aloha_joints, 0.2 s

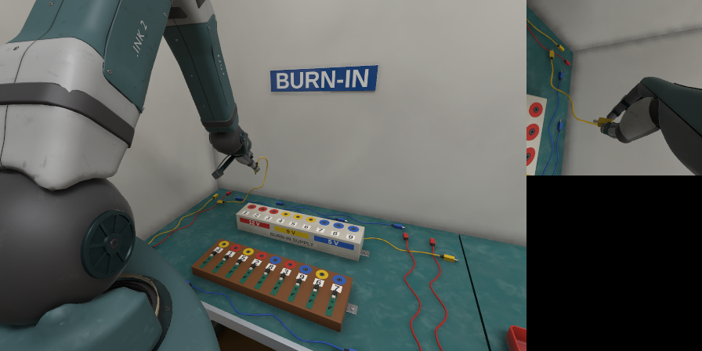R joints -33 33 119 -34 -43, 572 324 221, 64 -7 -76, 37 90 23, 0, tips 16 36 124, 16 58 126, 7 45 62. Torso joints 713. Base. Camera 62 -236 508, 64 66 -39, 70 -71 -6
[-0.583, 0.582, 2.072, -0.592, -0.753, 0.00, 0.016, 0.036, 0.124, 0.016, 0.058, 0.126, 0.007, 0.045, 0.062, 0.713, 0.000, 0.000, 0.000]

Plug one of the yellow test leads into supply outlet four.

[-0.505, 0.650, 2.111, -0.724, -0.845, 0.00, 0.017, 0.047, 0.121, 0.017, 0.049, 0.123, 0.007, 0.045, 0.063, 0.713, 0.000, 0.000, 0.000]
